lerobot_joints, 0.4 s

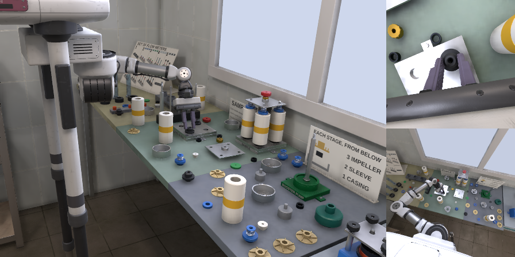R joints -79 92 98 109 66 74 -104, 654 110 50, -7 -42 -91, -98 17 -1, 25. Torso joints 664. Base. Camera -38 -1109 588, 47 80 -36, 87 -49 4
{"j1.pos": -79.4, "j2.pos": 92.0, "j3.pos": 97.6, "j4.pos": 108.8, "j5.pos": 66.3, "j6.pos": 74.5, "j7.pos": -104.2, "grip.pos": 23, "t1.pos": 664.0, "forward.pos": 0.0, "left.pos": 0.0, "turn_left.pos": 0.0}

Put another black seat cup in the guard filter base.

{"j1.pos": -79.3, "j2.pos": 91.9, "j3.pos": 97.6, "j4.pos": 108.7, "j5.pos": 66.3, "j6.pos": 74.5, "j7.pos": -104.2, "grip.pos": 33, "t1.pos": 664.0, "forward.pos": -0.1, "left.pos": 0.2, "turn_left.pos": 0.0}
